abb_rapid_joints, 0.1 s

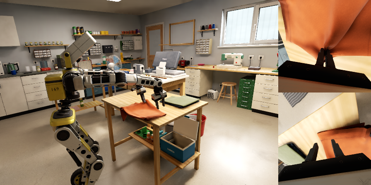R joints 92 18 -122 34 -55 62 94, 660 -232 88, 21 16 -97, -97 -6 -22, 44. L joints 84 4 -103 36 113 -60 -149, 620 11 61, 13 -36 -92, -6 93 -37, 7. Torso joints 398. Base. Camera 86 -1297 549, 34 90 -27, 93 -36 -5
T_ROB_R: MoveAbsJ [92.3,18.4,-121.7,33.6,-54.9,62.1,94.0], vmax, fine, tool0;
T_ROB_R: g_MoveTo 43.7;
T_ROB_L: MoveAbsJ [83.9,3.6,-103.2,36.2,113.4,-60.0,-148.6], vmax, fine, tool0;
T_ROB_L: g_MoveTo 6.7;
Set_torso [398.0];
Set_base [0.0,0.0,0.0];

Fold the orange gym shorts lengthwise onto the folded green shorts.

T_ROB_R: MoveAbsJ [94.1,19.7,-121.7,35.8,-55.2,62.8,94.2], vmax, fine, tool0;
T_ROB_L: MoveAbsJ [83.9,3.6,-103.2,36.4,113.4,-59.9,-148.5], vmax, fine, tool0;
T_ROB_L: g_MoveTo 5.6;
